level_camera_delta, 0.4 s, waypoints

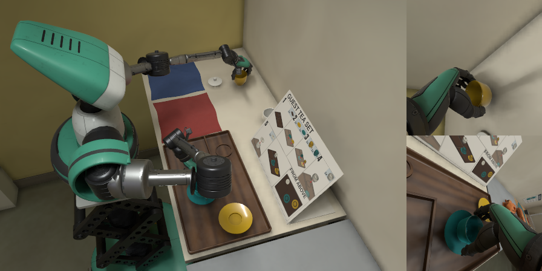R -62 1075 705, -8 97 -24, 95 0 -31, 90, tips 15 -6 124, 21 100 126, 4 99 125, -13 99 122, -28 100 105. L 137 1086 1368, -11 97 23, -90 0 -43, 68, tips 15 -6 124, 21 -89 126, 4 -90 125, -13 -86 121, -27 -87 109. Base. Camera 1142, -4 75 66, 100 5 0

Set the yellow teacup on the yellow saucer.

R510470490t500500500i500501500m500500500r500500500l500500500 L500485475500509501483t500487500i500506500m500507500r500503500l500502500 B500500500
